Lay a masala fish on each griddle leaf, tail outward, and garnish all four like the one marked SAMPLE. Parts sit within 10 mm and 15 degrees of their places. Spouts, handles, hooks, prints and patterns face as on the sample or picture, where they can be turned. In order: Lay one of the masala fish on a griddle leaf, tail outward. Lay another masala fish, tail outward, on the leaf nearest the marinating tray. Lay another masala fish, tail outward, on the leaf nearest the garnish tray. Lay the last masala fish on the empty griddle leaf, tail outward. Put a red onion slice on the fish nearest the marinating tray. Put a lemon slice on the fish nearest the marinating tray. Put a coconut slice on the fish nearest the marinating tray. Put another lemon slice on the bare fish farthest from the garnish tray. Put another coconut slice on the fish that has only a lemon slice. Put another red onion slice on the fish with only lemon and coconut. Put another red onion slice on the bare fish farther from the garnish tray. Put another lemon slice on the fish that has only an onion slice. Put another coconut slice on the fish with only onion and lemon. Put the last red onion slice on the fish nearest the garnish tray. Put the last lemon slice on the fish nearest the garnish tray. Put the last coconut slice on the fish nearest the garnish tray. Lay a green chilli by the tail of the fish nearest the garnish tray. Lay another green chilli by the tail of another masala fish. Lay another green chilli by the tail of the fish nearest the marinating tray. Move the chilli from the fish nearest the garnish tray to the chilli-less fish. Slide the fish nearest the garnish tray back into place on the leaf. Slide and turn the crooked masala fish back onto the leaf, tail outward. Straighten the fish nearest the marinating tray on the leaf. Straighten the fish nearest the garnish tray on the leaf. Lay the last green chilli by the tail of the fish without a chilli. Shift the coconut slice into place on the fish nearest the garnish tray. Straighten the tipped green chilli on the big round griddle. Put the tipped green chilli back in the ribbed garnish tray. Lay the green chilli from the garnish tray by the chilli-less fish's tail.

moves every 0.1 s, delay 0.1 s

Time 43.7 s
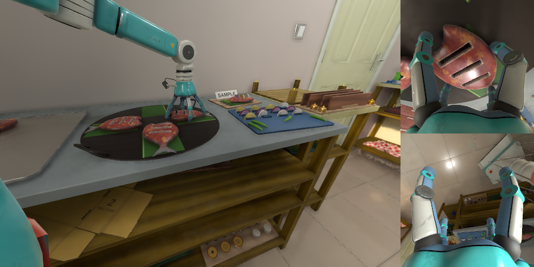C527 R610475205500600499423500564126t500427623i572500623m500572623r428500623e609435134 L488548385500600500468500595096t500556624i576500622m500447623r423500621e436470341 E540527

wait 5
L500498499t500492500m500511500r501500500
Lt500498500m500503500
Lt500501500m500499500r500500501
L500497500t500502500m500498500r500500501
Lt500503500m500497500
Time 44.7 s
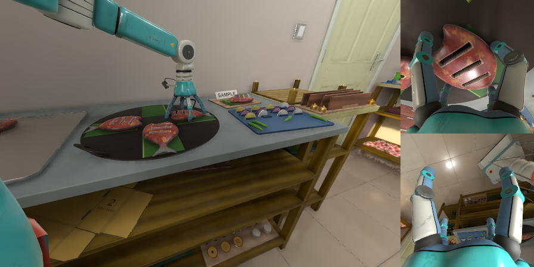C527 R610475205500600499423500564126t500427623i572500623m500572623r428500623e609435134 L488548385500600500468500595099t500558623i576500622m500445623r422500621e436470341 E540527

L500496499t500504501i501500499m500495500r498500499
L500488499t500511501i511500494m500487500r494500496
L497479499500499500500t500510500i514500491m500489500r487500491
L484476496500495500500t500505499i514500491r487500492
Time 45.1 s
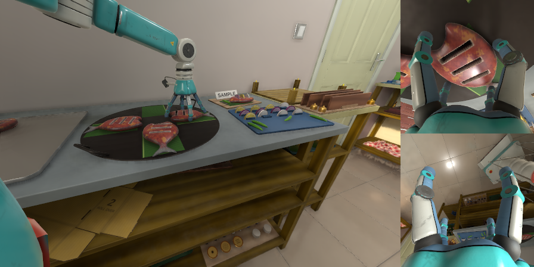C527 R610475205500600499423500564126t500427623i572500623m500572623r428500623e609435134 L488546385500600500468500595111t500564624i577500621m500439623r422500622e435469340 E540527

L468478493500490500500t500499499i511500492
L453486491500485500500i508500494r488500490
L442495489500481500500t500499500r492500493
L437499488500480500500i504500497r494500495
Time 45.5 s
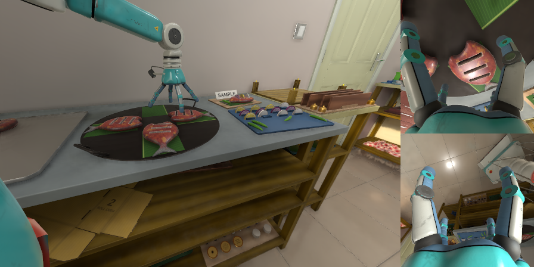C527 R610475205500600499423500564126t500427623i572500623m500572623r428500623e609435134 L476537383500600500455500589123t500568623i592500611m500432623r410500614e422462338 E540527

L437499488500480499500
L438499487500480500500
L438499487500480500500
L437499488499480500500
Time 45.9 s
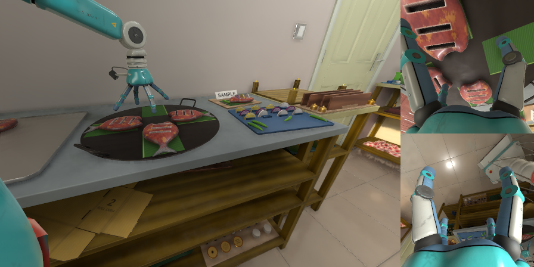C527 R610475205500600499423500564126t500427623i572500623m500572623r428500623e609435134 L448537377500600501429500571123t500567624i597500608m500432623r404500609e402457328 E540527

L437499488499480500500
L438499488500480500500
L438498488500480500500
L438499488500480500500
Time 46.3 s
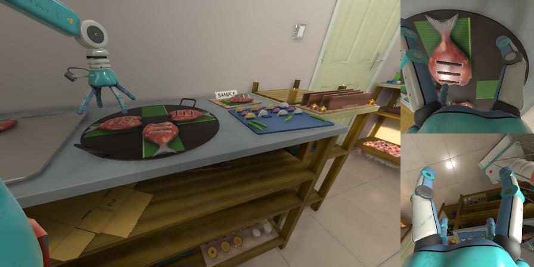C527 R610475205500600499423500564126t500427623i572500623m500572623r428500623e609435134 L420538372500600500411500545123t500568624i597500608m500432623r404500609e389450315 E540527

L438499488500480500500
L437499488500480500500
L438499488500480500500
L438499488500480500500e493498489
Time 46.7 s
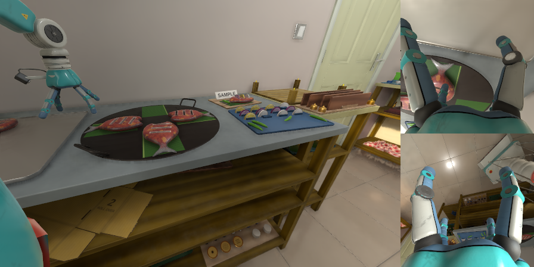C527 R610475205500600499423500564126t500427623i572500623m500572623r428500623e609435134 L393538367500600500401500516123t500568624i597500608m500432623r404500609e383445306 E540527

L438499488500480500500e494501492
L439499488500480500500
L438499488500480500500
L438499488499480500500
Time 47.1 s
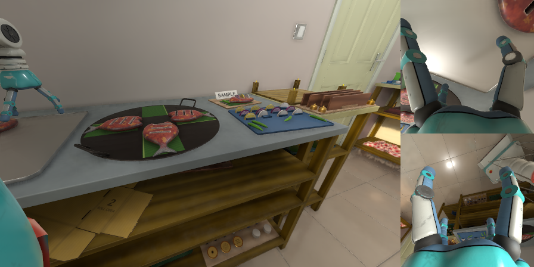C527 R610475205500600499423500564126t500427623i572500623m500572623r428500623e609435134 L362538361501600500402501480123t500568624i597500608m500432623r404500609e381446303 E540527

L440500488499481500500
L448502491500483500500
L458503494501486501500
L474506497501491501500
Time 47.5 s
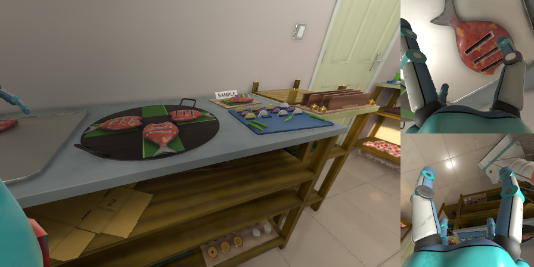C527 R609475205500600499423500564126t500427623i572500623m500572623r428500623e609435134 L339538357501600499410500457123t500568624i597500608m500432623r404500609e384452310 E540527

L488508499501494500500
L495506500
hold
hold
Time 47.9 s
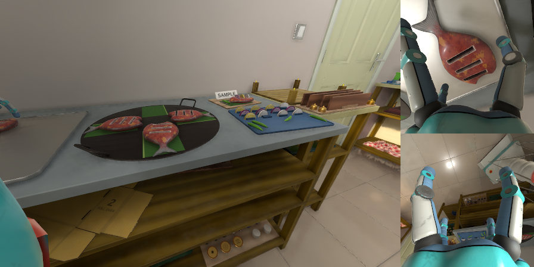C527 R610475205500600499423500564126t500427623i572500623m500572623r428500623e609435134 L331541356500600500415500448123t500568624i597500608m500432623r404500609e385461314 E540527

hold
hold
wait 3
L501500500
hold
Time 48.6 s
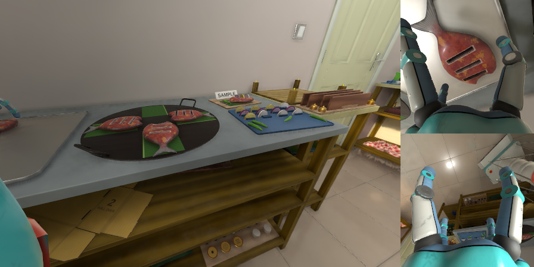C527 R610475205500600499423500564126t500427623i572500623m500572623r428500623e609435134 L331541356500600500415500448123t500568624i597500608m500432623r404500609e385462314 E540527

hold
hold
L500505499500502500500
L500512499500504500500e498508499
L500514499e497510499
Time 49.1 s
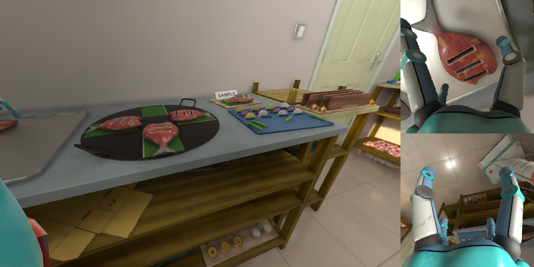C527 R610475205500600499423500564126t500427623i572500623m500572623r428500623e609435134 L332543356500600500414500449123t500568624i597500608m500432623r404500609e385462315 E540527

L499512499500501500500e499510500
L501507500e499506500
hold
hold
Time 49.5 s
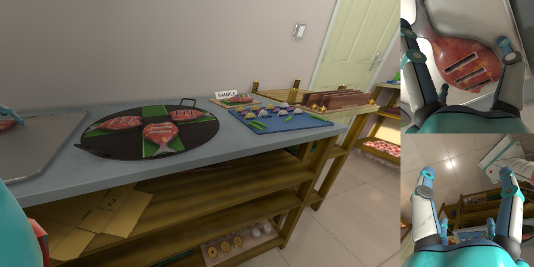C527 R609475205500600499423500564126t500427623i572500623m500572623r428500623e609435134 L332548355500600500413500451123t500568624i597500608m500432623r404500609e384466314 E540527

hold
L500500500t500496500m500504500
Lt500489500m500512500
L499500500t500489500m500512500
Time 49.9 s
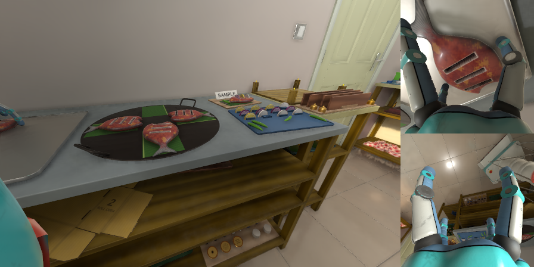C527 R610475205500600499423500564126t500427623i572500623m500572623r428500623e609435134 L332548355500600500413500451119t500565624i597500608m500434623r404500609e384466314 E540527

L499499500t500491500m500511500
Lt500499500m500501500
Lt500503500i499500501m500506501r501500501
Lt500498501i497500503m500512501r505500504
Lt500494501i494500505m500516501
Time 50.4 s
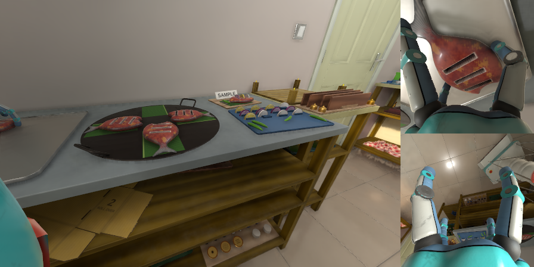C527 R610475205500600499423500564126t500427623i572500623m500572623r428500623e609435134 L332548356500600500413500451105t500559624i596500608m500441623r404500609e384466314 E540527

L500498500t500492502i493500505m500512501r505500504
L500495500t500487501i494500505m500514500r505500504
L500489500t500487500i495500504r505500504
L501483500500501500500i494500504r506500504
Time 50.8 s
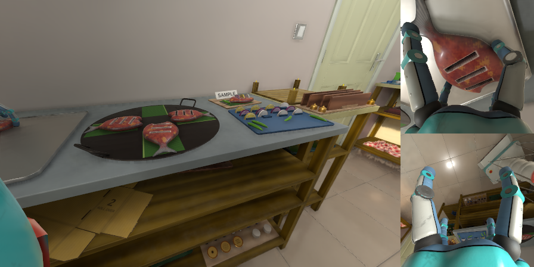C527 R609475205500600499423500564126t500427623i572500623m500572623r428500623e609435134 L332547356500600500413500451100t500559624i590500614m500446624r410500614e384465314 E540527

L506477501500504500500m500515500r506500504
L513475504500508500500t500491500i497500502r506500504
L523481509500516500500i496500502m500515499r506500503
L532489512500525500500
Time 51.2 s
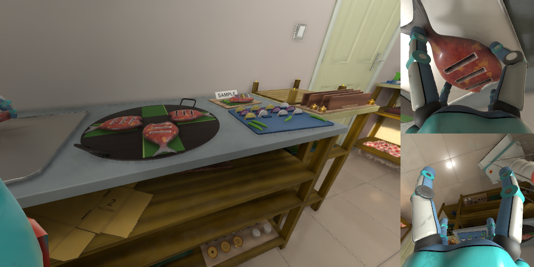C527 R609475205500600499423500564126t500427623i572500623m500572623r428500623e609435134 L336539357500600500408500460097t500557624i584500618m500446624r417500618e384454311 E540527

L538494515500530500500
L541497516500532501500i496500502m500513500r505500502
L543498516500534501500
L543498516500534500500t500490501i496500502
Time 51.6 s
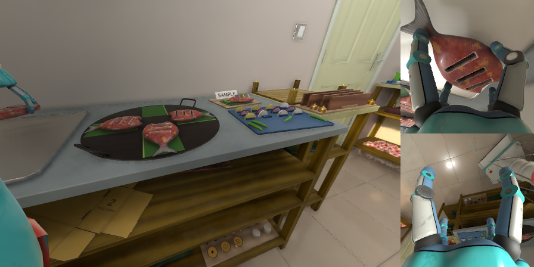C527 R609475205500600499423500564126t500427623i572500623m500572623r428500623e609435134 L351537363500600500400500499097t500557623i581500620m500447623r421500620e383449308 E540527

L542499517500533500500
L543499517500533500500
L543499517500533500500
L543498517500533500500
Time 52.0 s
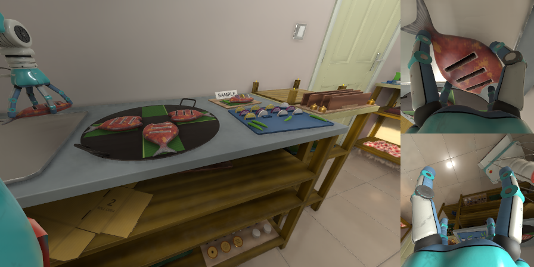C527 R609475205500600499423500564126t500427623i572500623m500572623r428500623e609435134 L370537371500600500413500549096t500556624i578500621m500447623r424500621e384448309 E540527

L543498516500533500500
L544498516500534500500
L543499516500533500500
L543499517500533500500
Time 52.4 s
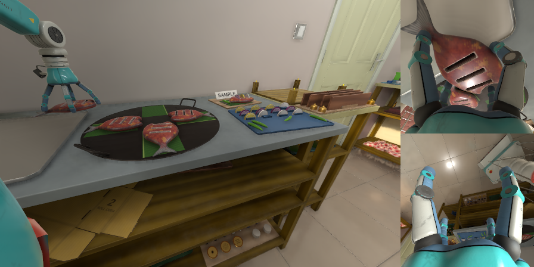C527 R609475205500600499423500564126t500427623i572500623m500572623r428500623e609435134 L392537379500600500455500589096t500556624i578500621m500447623r424500621e388452315 E540527

L543498517500533500500
L543498517500533500500
L543498516500533500500e520509520
L543498516500534500500
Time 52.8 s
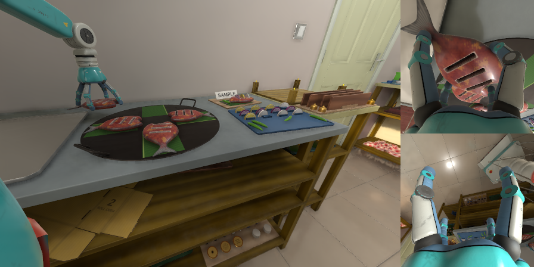C527 R610475205500600499423500564126t500427623i572500623m500572623r428500623e609435134 L411537387500600500505500600096t500556624i578500621m500447623r424500621e395457323 E540527

L543498517501534500500
L542499516501533500500
L543498516500533500500
L543498516500533500500
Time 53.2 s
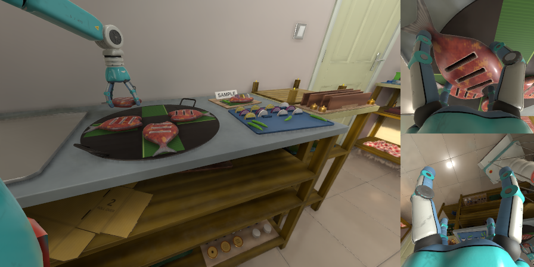C527 R610475205500600499423500564126t500427623i572500623m500572623r428500623e609435134 L428537393500600500548500588096t500556624i578500621m500447623r424500621e403460329 E540527

L541500516500532500500
L536503514500529500500
L527508510500525500500
L517513506501520500500
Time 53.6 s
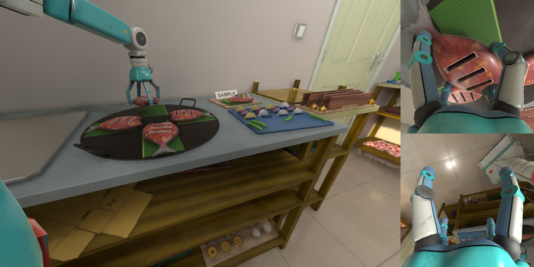C527 R610475205500600499423500564126t500427623i572500623m500572623r428500623e609435134 L446538400500600500583501555096t500556624i578500621m500447623r424500621e417466336 E540527

L507513503501514500500
L501510501500509499500
L500505499500505499500
hold
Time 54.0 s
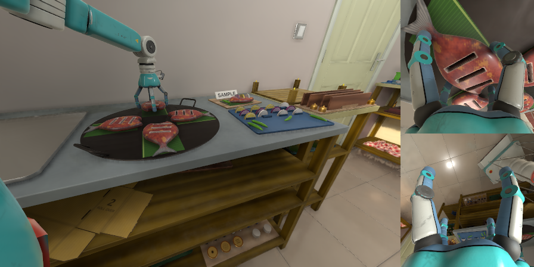C527 R610475205500600499423500564126t500427623i572500623m500572623r428500623e609435134 L451544402500600500594500534096t500556624i578500621m500447623r424500621e423471338 E540527

hold
hold
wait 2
L499497499
hold
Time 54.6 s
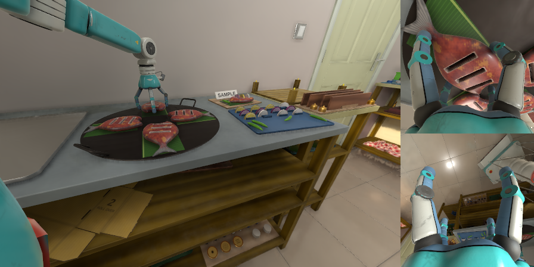C527 R610475205500600499423500564126t500427623i572500623m500572623r428500623e609435134 L451544402500600500595500533096t500556624i578500621m500447623r424500621e423471338 E540527

hold
hold
L500499500
L499501500
L499502500500501501500
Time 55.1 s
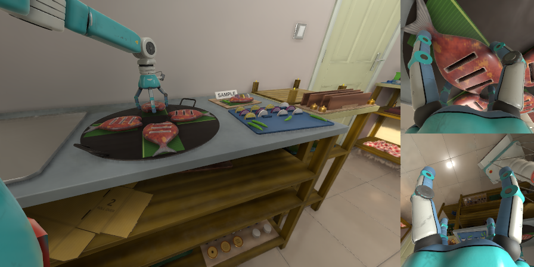C527 R610475205500600499423500564126t500427623i572500623m500572623r428500623e609435134 L451545402500600500595500533096t500556624i578500621m500447623r424500621e423471338 E540527

L499503500
L500503499500500500500
L500504499
L500504499
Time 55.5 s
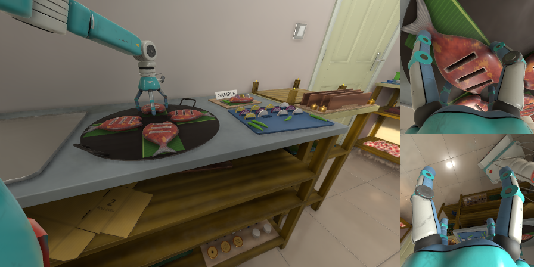C527 R610475205500600499423500564126t500427623i572500623m500572623r428500623e609435134 L451547402500600500595500532096t500556624i578500621m500447623r424500621e423472338 E540527

hold
hold
hold
L499499500t500494500m500509500
Lt500499500i499500500m500502500
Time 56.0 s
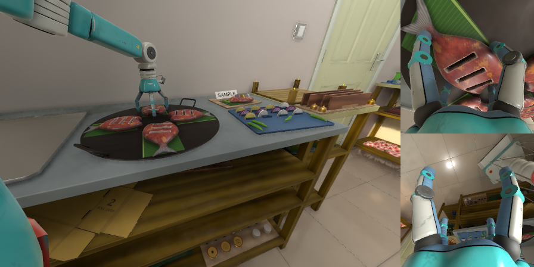C527 R610475205500600499423500564126t500427623i572500623m500572623r428500623e609435134 L451548402500600500595500532096t500556624i578500621m500447623r424500621e423473338 E540527

L500499499t500501500i499500500m500499500
L500499499t500502500i500500501m500498500
Lt500503501i500500501m500497500
Lt500506501i502500499m500493500r497500499
Lt500511500i510500493m500487500r489500494
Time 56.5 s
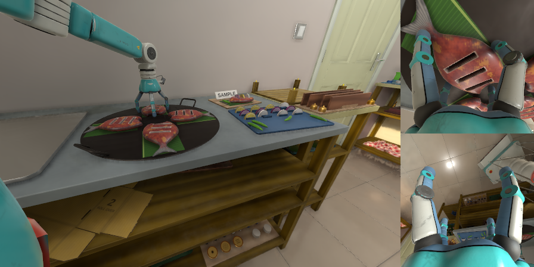C527 R610475205500600499423500564126t500427623i572500623m500572623r428500623e609435134 L451548402500600500595500532102t500560624i579500621m500444623r424500621e424473338 E540527

Li512500492m500489500r486500492
Lt500504499i512500492r486500492
Lt500499499i510500492r489500492
Lr492500494
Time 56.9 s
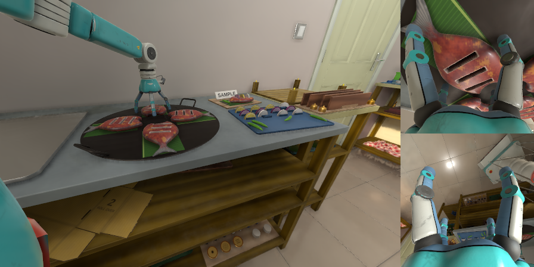C527 R610475205500600499423500564126t500427623i572500623m500572623r428500623e609435134 L451548402500600500595500532125t500570624i589500614m500432623r412500615e424473338 E540527

Li505500496
hold
L500498500
L500496500
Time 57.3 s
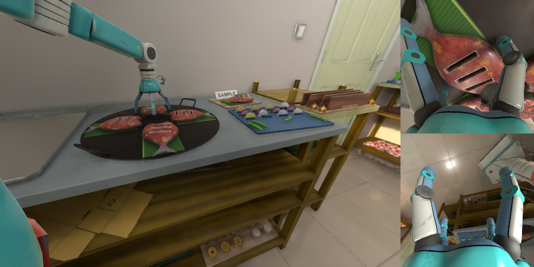C527 R610475205500600499423500564126t500427623i572500623m500572623r428500623e609435134 L451548402500600500595500532123t500568623i597500608m500431623r404500609e424473338 E540527

L500489499
L499484499
L499483500
L500485500
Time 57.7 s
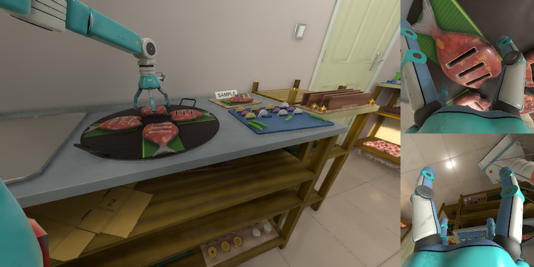C527 R610475205500600499423500564126t500427623i572500623m500572623r428500623e609435134 L451543402500600500595500532123t500568623i596500608m500431623r404500609e423471338 E540527

L500491499
hold
hold
hold
R499496499e501499500 L500496500e501497500
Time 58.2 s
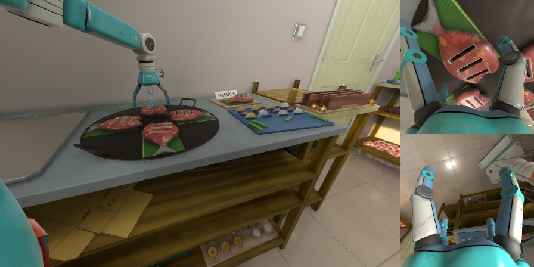C527 R610475205500600499423500564126t500427623i572500623m500572623r428500623e609435134 L451541402500600500595500532123t500568623i596500608m500431623r404500609e422469338 E540527

R499490499e503496501 L500490500e500493500
R500483499e503490501 L500482500e499488499
R500477499e503486501 L499477499e498485499
R499474499e503484502 L499474499e498483499
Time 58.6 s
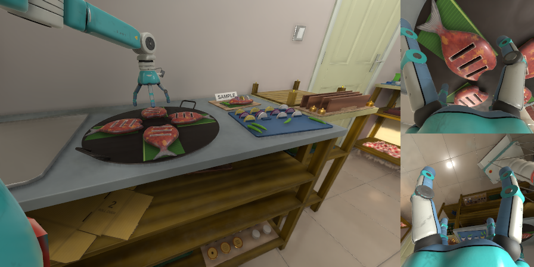C527 R610474205500600499423500564126t500427623i572500623m500572623r428500623e610436135 L451540403500600500595500532123t500568623i596500608m500431623r404500609e422469338 E540527

R499477500e503484502 L499477499e499483499
R500479500e502484501 L499480500e500483499
R500480499e502484500 L499481500e500484499
R499479499e502483501 L499479499e500483499
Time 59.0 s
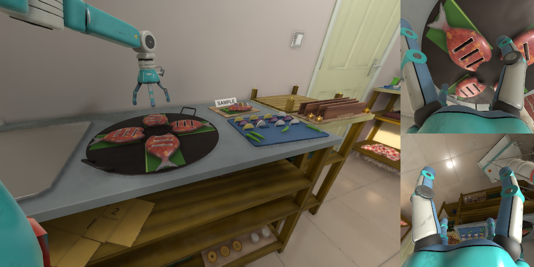C527 R610473205500600499423500564126t500427623i572500623m500572623r428500623e611438136 L451539403500600500595500532123t500568623i596500608m500431623r404500609e422470337 E540527

R499479500e502482501 L500478499e500482499
R499479500e502483501 L500479499e501482500
R500479500e503485501 L500479500e501483500
R500482499e503486501 L500482500e501485500
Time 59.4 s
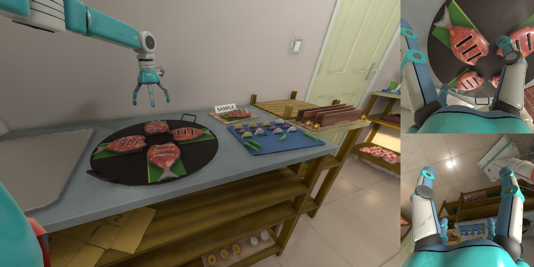C527 R610474205500600499423500564126t500427623i572500623m500572623r428500623e613440136 L451540403500600500595500532123t500568623i596500608m500431623r404500609e422472337 E540527

R499488499e502489500 L499488499e501489500
Re502496500
hold
hold
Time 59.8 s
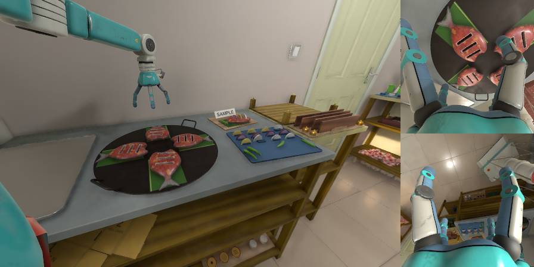C527 R609476205500600499423500564126t500427623i572500623m500572623r428500623e613443136 L451542403500600500595500532123t500568623i596500608m500431623r404500609e422475337 E540527

hold
R500498499
B500500498
B500500488
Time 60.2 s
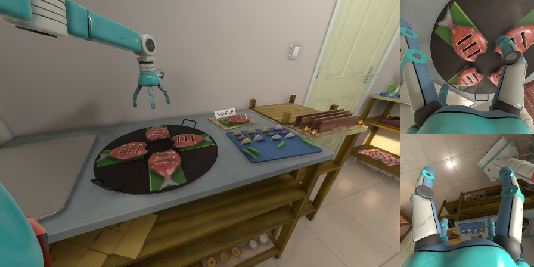C527 R610476205500600499423500564126t500427623i572500623m500572623r428500623e613443136 L451542403500600500595500532123t500568623i596500608m500431623r404500609e422475337 E540527

B501500471
L502498499 B502499455
R500499498 B502498444
L502499501 B502497437
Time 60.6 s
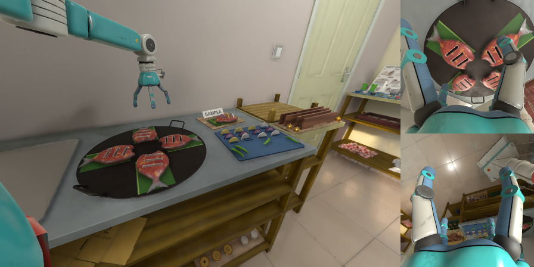C527 R610476205500600499423500564126t500427623i572500623m500572623r428500623e613443136 L451542403500600500595500532123t500568623i596500608m500431623r404500609e422475337 E540527

L501499500 B502496435
B502493441
B502491452
L500499500 B502490466
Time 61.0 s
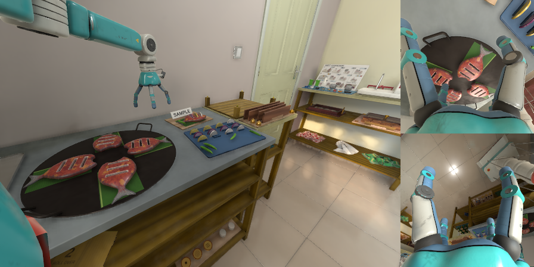C527 R610476205500600499423500564126t500427623i572500623m500572623r428500623e615443138 L452542403500600500595500532123t500568623i596500608m500431623r404500609e420475336 E540527

R500499501 L498499500 B500488485
R499499502 L496499500 B502487498
R498498499 B510487499
L501499499 B521487501
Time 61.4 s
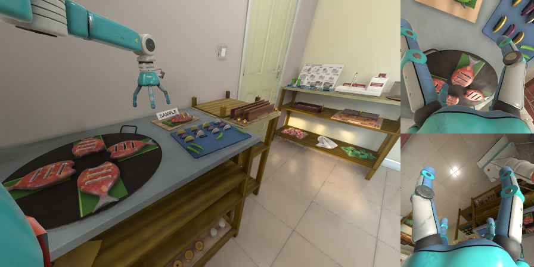C527 R609475205500600499423500564126t500427623i572500623m500572623r428500623e614443137 L451542403500600500595500532123t500568623i596500608m500431623r404500609e421475336 E540527

B531487508
B541489509
B549490508
B555490507
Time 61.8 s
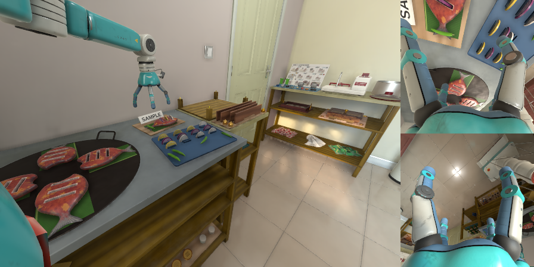C527 R610476205500600499423500564126t500427623i572500623m500572623r428500623e612443134 L451542402500600500595500532123t500568623i596500608m500431623r404500609e420475334 E540527

B560490506
B562491505
B562491505
B559492506
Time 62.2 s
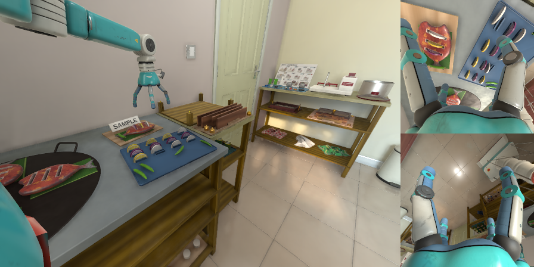C527 R610476205500600499423500564126t500427623i572500623m500572623r428500623e613443136 L451542402500600500595500532123t500568623i596500608m500431623r404500609e422475337 E540527

B554492508
B546492510
R498498498 B537492513
B527492516
